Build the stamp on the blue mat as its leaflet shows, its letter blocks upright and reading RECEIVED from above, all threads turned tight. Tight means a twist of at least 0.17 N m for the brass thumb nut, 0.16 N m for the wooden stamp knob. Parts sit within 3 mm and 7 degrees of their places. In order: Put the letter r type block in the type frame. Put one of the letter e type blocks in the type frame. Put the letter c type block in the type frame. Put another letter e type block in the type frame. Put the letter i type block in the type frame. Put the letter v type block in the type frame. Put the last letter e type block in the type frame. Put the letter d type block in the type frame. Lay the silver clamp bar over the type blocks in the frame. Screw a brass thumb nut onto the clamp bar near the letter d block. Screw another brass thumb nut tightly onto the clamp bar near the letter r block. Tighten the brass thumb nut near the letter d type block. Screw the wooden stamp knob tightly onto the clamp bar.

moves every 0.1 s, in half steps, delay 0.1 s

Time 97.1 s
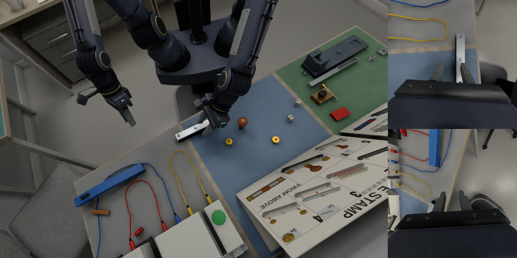C566 R423647326508590457426534558032e413548412 L492658319459590483468504595040e542557385

R408454560487494551500 L606508461518518445500
R422462555487494545500 L584514470517514455500
R443470540488496533500 L555524484514510467500
R466480524491498519500 L530524494509508479500
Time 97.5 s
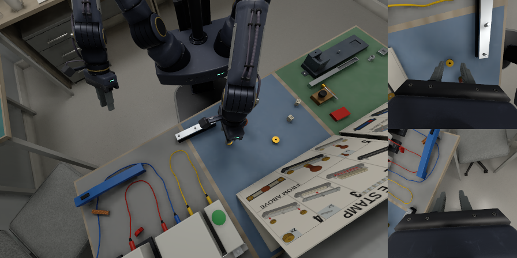C566 R405638338481583448415513552032e417550435 L511661311493600497480502598040e530561380

R487492511495500508500 L512512499503504490500
hold
hold
hold
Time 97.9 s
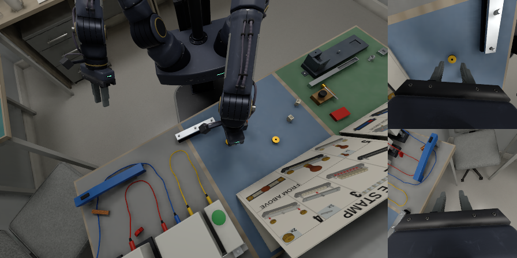C566 R402636340476580445415510551032e420550440 L514663311500600500483500598040e526564377

hold
L500512500
L500524500
L500532500
L500534502
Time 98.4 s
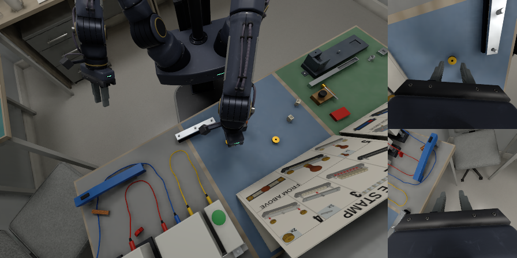C566 R402636340476580445415510551032e420550440 L513666311500600500483500598040e526565376

L500532502
L500526502
L500514500500500502500
hold
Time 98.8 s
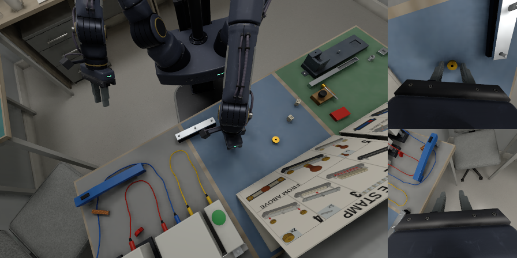C566 R402636340476580445415510551032e420550440 L513673311500600500483500598040e525568373

hold
hold
hold
L500498502500500500473
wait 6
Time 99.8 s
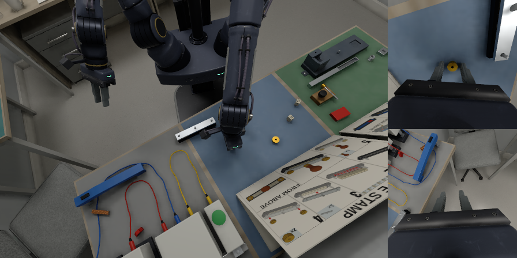C566 R402636340476580445415510551032e420550440 L513674310500600500483500598040e525569373

hold
hold
hold
L502486502
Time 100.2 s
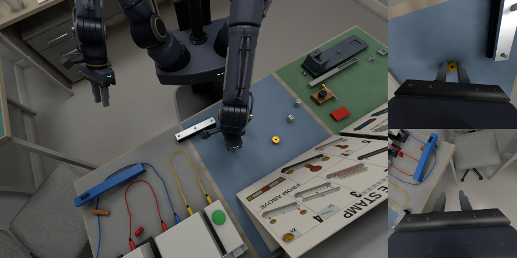C566 R402636340476580445415510551032e420550440 L513674310500600500483500598024e525569373

L502464502
L480448503492500499500
L440448508482500495500
L406454510480500505500
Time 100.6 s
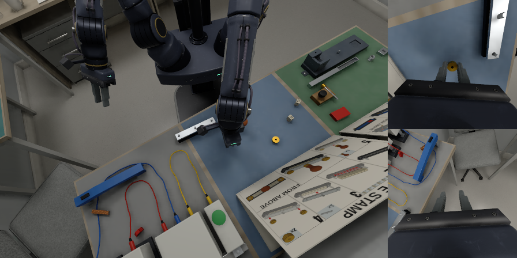C566 R402636340476580445415510551032e420550440 L507665311501600494483506598024e522564379

L390460505488500527500
L386462508503502538500
L387460522520502531500
L396458527523502509500
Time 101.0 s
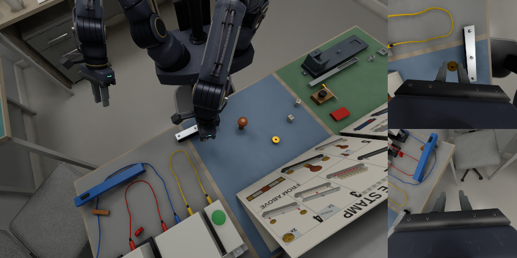C566 R402636340476580445415510551032e420550440 L486657313483598492482505598024e522562382

L407458522513502481500
L431474517504500470500
L457496511498500474500
L482508503497500484500
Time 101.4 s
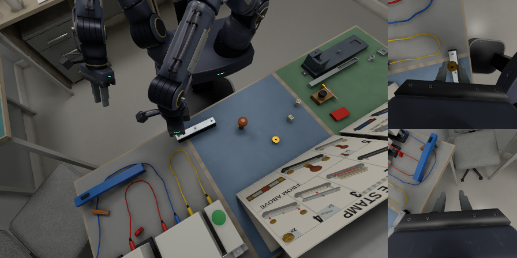C566 R402636340476580445415510551032e420550440 L467651317497600501483499598024e506569382

hold
hold
hold
hold
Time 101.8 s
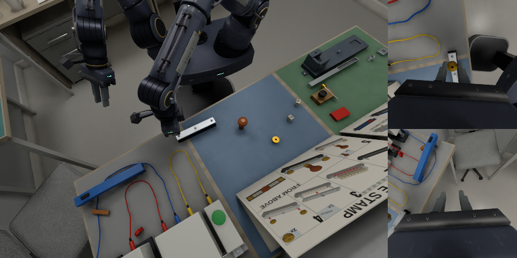C566 R402636340476580445415510551032e420550440 L466652317500600500483500598024e504570382

hold
L500518502
L500538502
L500544502
L500538502
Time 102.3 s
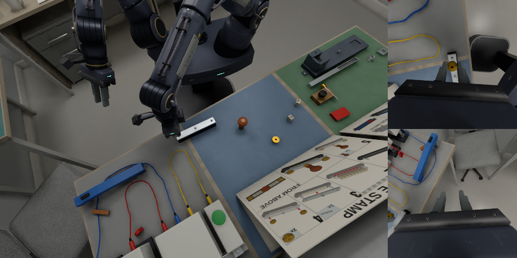C566 R402636340476580445415510551032e420550440 L466656317500600500483500598024e503571381

L500522502
hold
hold
hold
hold
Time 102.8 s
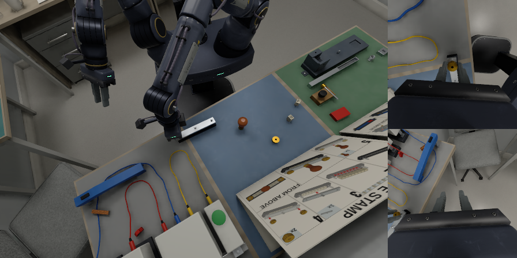C566 R402636340476580445415510551032e420550440 L466662317500600500483500598024e502573380

L502500504
hold
L502502504
L500504502
L500504502
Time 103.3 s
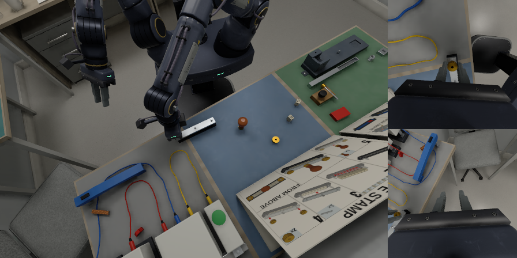C566 R402636340476580445415510551032e420550440 L466662317500600500483500598024e502573380

L502504502
L502504502
L502504502
L502504502
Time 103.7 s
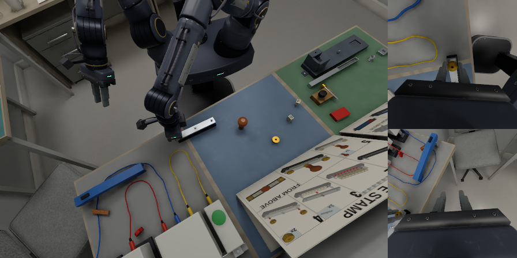C566 R402636340476580445415510551032e420550440 L466663317500600500483500598024e502573380

L502502502500500498500
L502502502
hold
L502502502
hold
L502498502
hold
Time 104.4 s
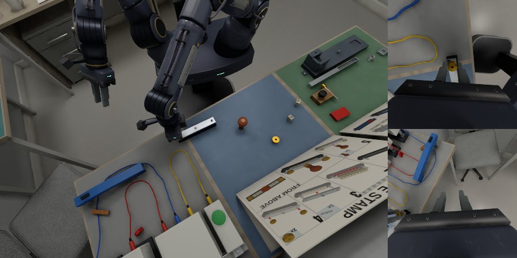C566 R402636340476580445415510551032e420550440 L466664317500600500483500598024e501574380

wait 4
L500500502500522500500
L500500502500548500500
L500502502500574500500
L502502502500598500500
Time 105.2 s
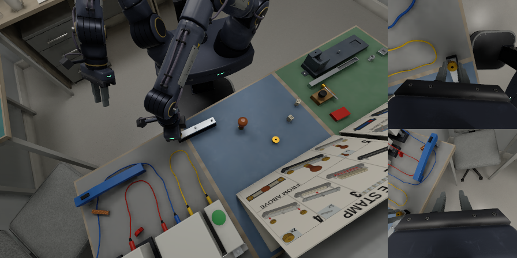C566 R402636340476580445415510551032e420550440 L466664317501600500500500600024e503574379

L502502502500610500500
L502502502500610500500
L500502502500612500500
L500502502500606500500
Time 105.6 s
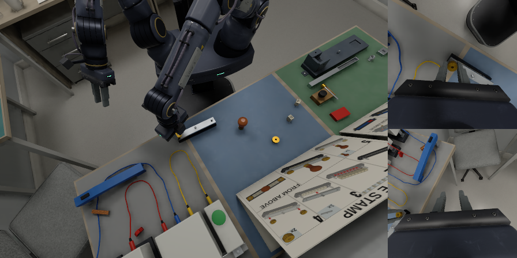C566 R402636340476580445415510551032e420550440 L466664317501600500570500572024e508573376

L500502502500580502500
L500502500500554502500
L500502500500540500500
L500502500500536500500
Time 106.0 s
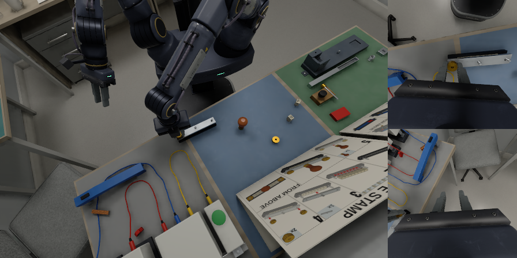C566 R402636340476580445415510551032e420550440 L466664317500600499598500519024e512574373

L500502500500536500500
L500502500500542500500
L500502502500568500500
L500502502500596500500
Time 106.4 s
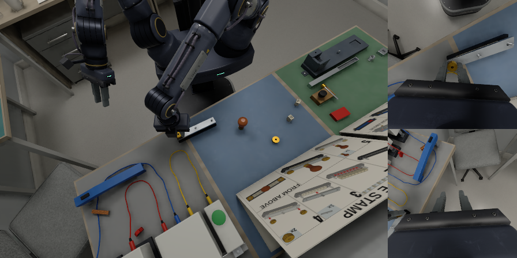C566 R402636340476580445415510551032e420550440 L466664317500600500600500490024e514574371

L500502500500610500500
L500502502500612500500
L500502502500612500500
L498502502500612500500
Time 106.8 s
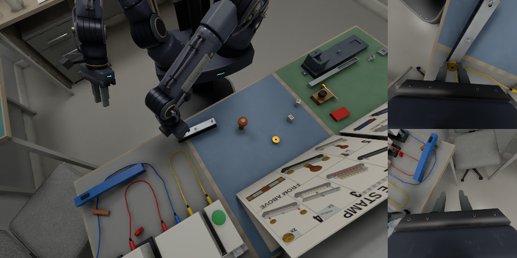C566 R402636340476580445415510551032e420550440 L466664317500600499565500424024e519576368

L498502502500610500500
L500502502500612500500
L500502502500614500500
L500502504500610500500
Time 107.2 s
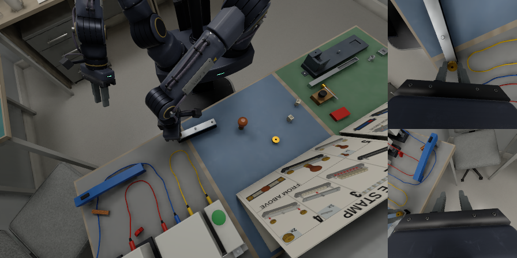C566 R402636340476580445415510551032e420550440 L466664317500600499488499401024e523579364

L500502504500610500500
L500502504500612500500
L500502504502612500500
L500502504502612500500
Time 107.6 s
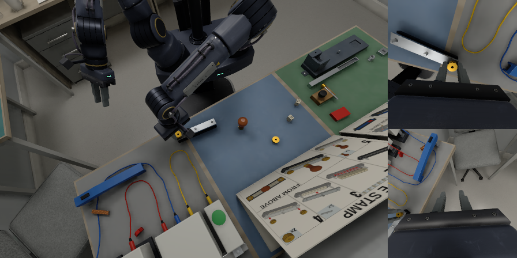C566 R402636340476580445415510551032e420550440 L466664317500600499418499442024e527582361

L500502504502612500500
L500502504502612500500e517526483
L500500504500610500500
L502500504500604500500
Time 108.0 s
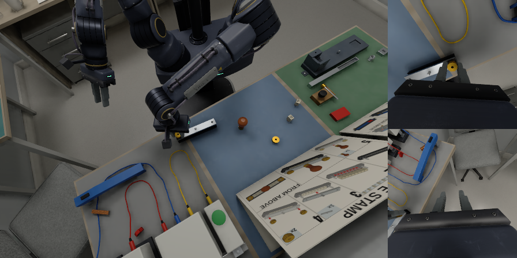C566 R402636340476580445415510551032e420550440 L466664317500600500402500521024e530587358

L502500504500566500500
hold
hold
hold
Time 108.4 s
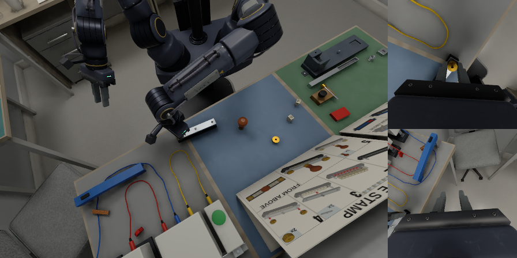C566 R402636340476580445415510551032e420550440 L466664317500600500425500566024e532589357

L502500504502500500510
L502500504502500500509
hold
L502500504500498500500
hold
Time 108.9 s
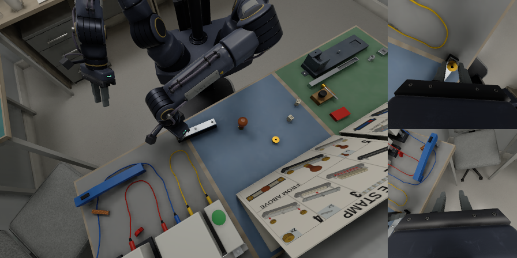C566 R402636340476580445415510551032e420550440 L466665317500600501425500566033e532589356

hold
L502496500500488500500
L502498500498466500500
L500498502498438500500
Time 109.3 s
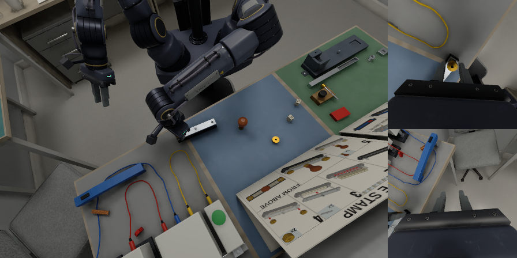C566 R402636340476580445415510551032e420550440 L466665317500600501422500563033e532589357

L500498504500410500500
L500498502500396500500
L502498502500392500500
L502498502500388500500
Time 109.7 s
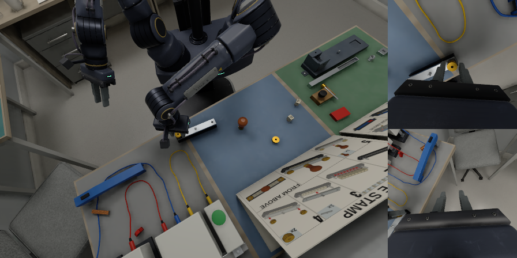C566 R402636340476580445415510551032e420550440 L466665317500600500400500508033e529586359

L500498502498388500500e489486511
L502498502498390500500
L502498502500392502500
L502498502500392502500
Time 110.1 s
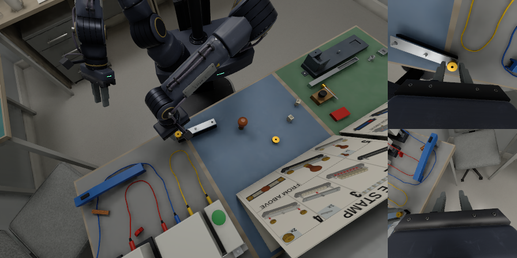C566 R402636340476580445415510551032e420550440 L466665317500600500428500431033e527582361

L500498502500390500500
L500498502500390500500
L500498502500390500500
L502498502500390500500
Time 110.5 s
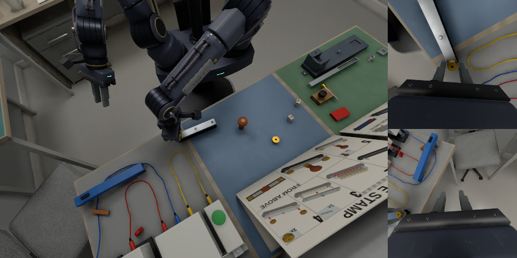C566 R402636340476580445415510551032e420550440 L466665317500600500501500400033e523579365

L502496502500390500500
L502496502500388500500
L502498502500390500500
L502500502500392500500
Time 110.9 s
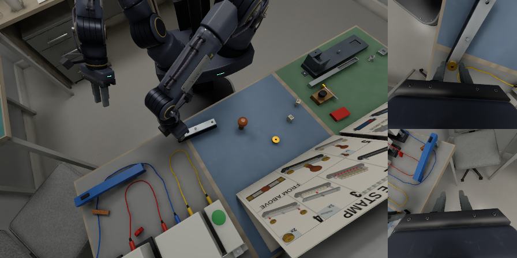C566 R402636340476580445415510551032e420550440 L466664317500600500575500434033e518576368

L500498502500390500500
L500498502500390502500
L502498504500390500500
L502498504500390500500
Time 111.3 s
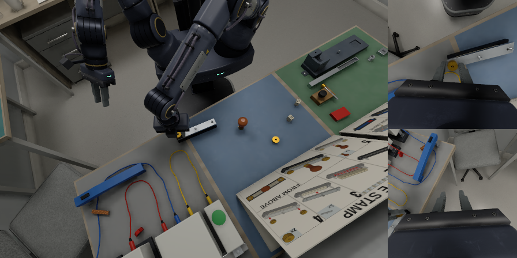C566 R402636340476580445415510551032e420550440 L466664317500600500600500509033e513574372

L500498502498390500500
L502500502500392500500
L502498502500390500500
L502498502500392500500
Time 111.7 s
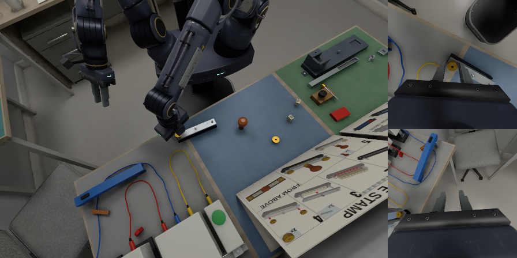C566 R402636340476580445415510551032e420550440 L466664317500600500560500580033e507573376

L500498502498390500500
L502498502500388500500
L502498502500388500500
L502498502500402500500
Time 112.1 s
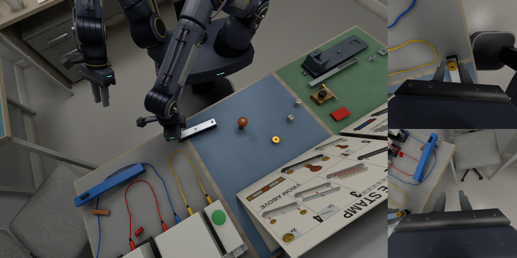C566 R402636340476580445415510551032e420550440 L466664317500600500483500598033e501573380

L500498502500426500500
L500498502500454500500
L502500502498480500500
hold
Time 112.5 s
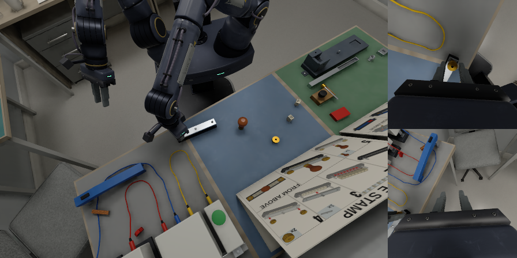C566 R402636340476580445415510551032e420550440 L466664317500600500432500573033e497574382

L502498502500500500500
hold
hold
L500498502500500500478
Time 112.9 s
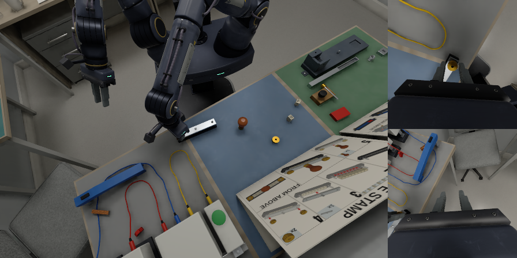C566 R402636340476580445415510551032e420550440 L466664317500600500430500571033e497574383

hold
L502498502
hold
hold
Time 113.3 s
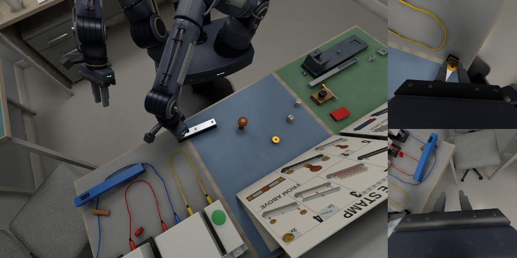C566 R402636340476580445415510551032e420550440 L466664317500600500430500571023e497574383

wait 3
L502500502500512500500
L502500502500534500500
L502502502500562500500
L502502502500590500500
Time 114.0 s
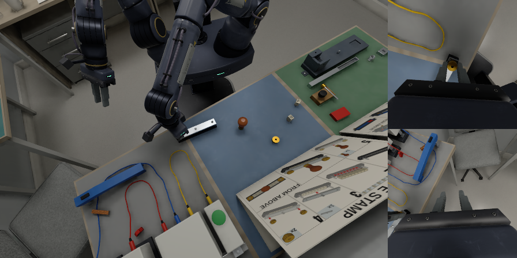C566 R402636340476580445415510551032e420550440 L466664317500600500439500579023e498574382

L502502502500606500500
L502502502500612500500
L502502502500614500500
L502502500500616500500
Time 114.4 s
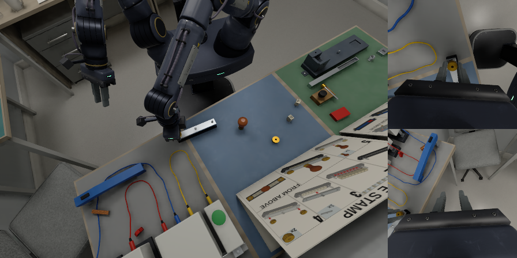C566 R402636340476580445415510551032e420550440 L466664317500600500509500600023e503573379

L502502500500600500500
L502502500500566502500
L502502500500546502500
L502502500500538500500
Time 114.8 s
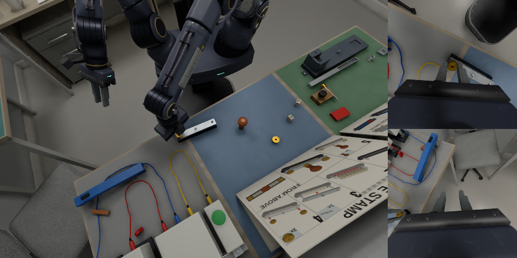C566 R402636340476580445415510551032e420550440 L466664317500600500571500571023e508573375

L502502500498538500500
L502502500498538500500
L500502500500538500500
L500502500500538500500
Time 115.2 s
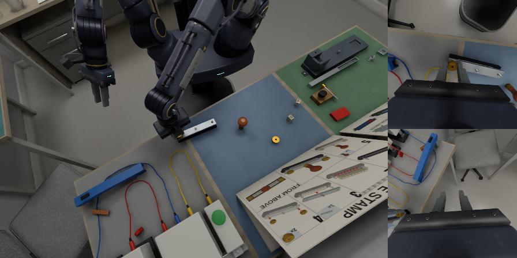C566 R402636340476580445415510551032e420550440 L466664317500600500588500547023e510573374

L500502500500538500500
L500502500500538500500e515506489
L500502500500538500500
L500502500498538502500
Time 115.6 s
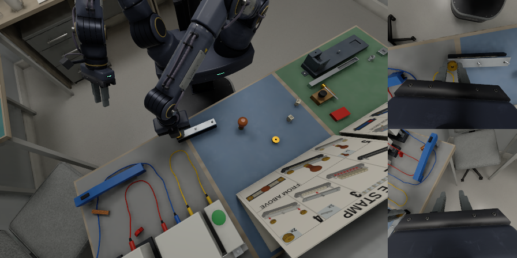C566 R402636340476580445415510551032e420550440 L466664317500600500598500521023e512574372

L500502500498554502500
L500502502500584500500
L500502502500606500500
L500502502500614500500
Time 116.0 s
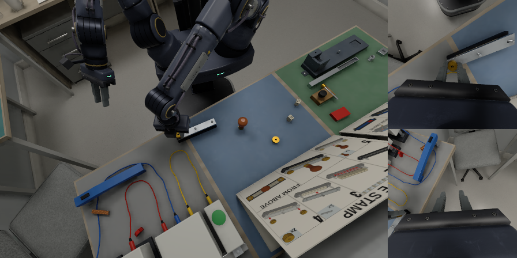C566 R402636340476580445415510551032e420550440 L466664317500600500597500477022e515575370

L500502502500600500500
L500502502500568500500
L500502502500546500500
L500502502500538500500
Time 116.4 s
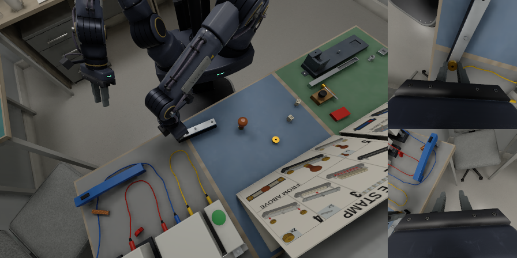C566 R402636340476580445415510551032e420550440 L466664317500600500559500420022e520577367

L500502502500538500500
L500502502500538500500
L500502502500556500500
L500502502500586500500
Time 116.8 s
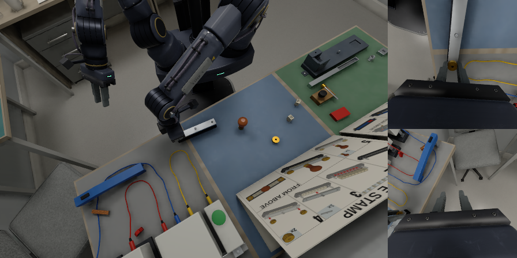C566 R402636340476580445415510551032e420550440 L466664317500600500535500406022e521578366

L500502502500608500500
L502502502498616500500
L502502502498612500500
L502502502500614500500
